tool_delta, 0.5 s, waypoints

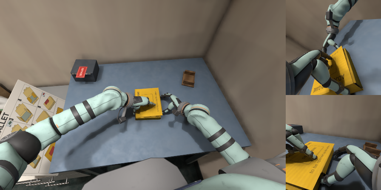R 113 587 350, -65 75 12, 7 -10 99, 71, tips 13 -3 104, 17 81 105, 3 81 105. L 26 571 314, 21 97 9, -91 23 -35, 67, tips 14 16 100, 13 -90 104, 5 -37 62. Base. Head -17 50. Camera 1390, 2 82 57, 100 -3 0

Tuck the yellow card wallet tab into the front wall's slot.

R501499505501501501502t500498499i502500500m500500500 L501497502500500500486t503491503i500502501m500500500 B500500500 E501500
